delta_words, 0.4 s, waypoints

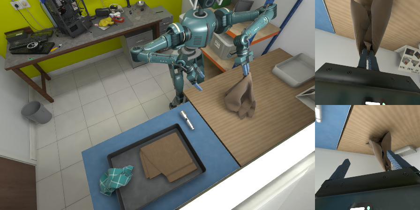R 256 745 653, 66 72 -21, 28 1 96, 110. L 540 704 684, 36 79 -50, 82 -1 57, 7. Base. Camera 1021, -4 84 54, 100 4 0

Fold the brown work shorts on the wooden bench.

R left 8 up 1 near 3 tipaway 1 ccw 3 tipleft 5 L left 17 down 50 away 29 tipaway 5 cw 2 tipleft 3 open 1
